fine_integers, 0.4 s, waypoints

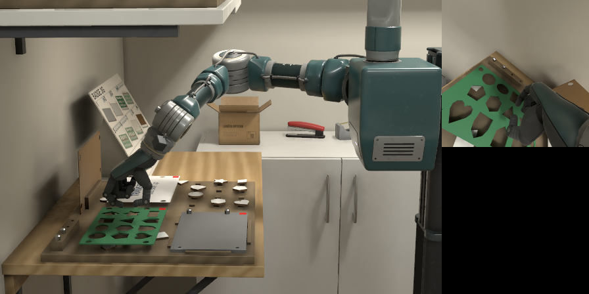R 606 15 67, -1 0 -100, 100 0 -1, 10, tips 17 29 106, 17 65 108, 7 43 74, -10 41 66, -22 39 60. Base. Camera 332 1579 571, 4 -97 -23, -100 -4 -1
60575,1534,6700,-22145,-22181,155,976,1743,2933,10592,1740,6488,10828,658,4330,7372,-971,4055,6587,-2169,3874,5967,0,0,0

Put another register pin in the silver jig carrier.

72780,9429,6522,-22178,-22212,36,996,1677,2953,10602,1712,6453,10812,655,4332,7383,-972,4059,6598,-2152,3867,5963,0,-3,1
